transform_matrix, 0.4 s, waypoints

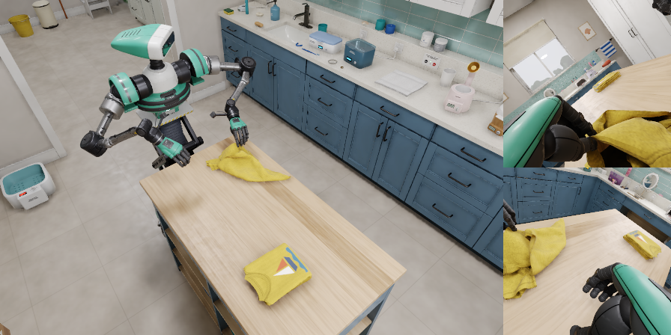R 499 -156 170, -12 23 -97, 90 43 -1, 50, tips 15 14 125, 21 79 125, 4 79 125, -13 80 121, -27 82 109. L 510 152 93, 53 -20 -82, -78 26 -57, 0, tips 15 -41 125, 21 -55 127, 4 -49 126, -13 -47 122, -27 -49 109. Base. Camera 1639 -553 1200, -59 41 -69, 60 80 -5
right matrix: -0.419 0.901 -0.115 0.499 0.872 0.434 0.225 -0.156 0.253 -0.006 -0.967 0.170; gripper: 0.050; thumb: 0.015 0.014 0.125; index: 0.021 0.079 0.125; middle: 0.004 0.079 0.125; ring: -0.013 0.080 0.121; little: -0.027 0.082 0.109
left matrix: -0.328 -0.781 0.531 0.510 -0.945 0.260 -0.199 0.152 0.017 -0.567 -0.823 0.093; gripper: 0.000; thumb: 0.015 -0.041 0.125; index: 0.021 -0.055 0.127; middle: 0.004 -0.049 0.126; ring: -0.013 -0.047 0.122; little: -0.027 -0.049 0.109
base: 0.000 0.000 0.000

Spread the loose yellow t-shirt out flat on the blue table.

right matrix: -0.417 0.901 -0.117 0.499 0.872 0.433 0.227 -0.156 0.255 -0.007 -0.967 0.170; gripper: 0.049; index: 0.021 0.080 0.126; middle: 0.004 0.080 0.126; little: -0.028 0.081 0.110
left matrix: -0.318 -0.827 0.464 0.512 -0.942 0.223 -0.249 0.188 0.103 -0.516 -0.850 0.133; thumb: 0.023 -0.091 0.093; index: 0.018 -0.025 0.111; middle: 0.005 -0.034 0.117; little: -0.028 -0.049 0.109
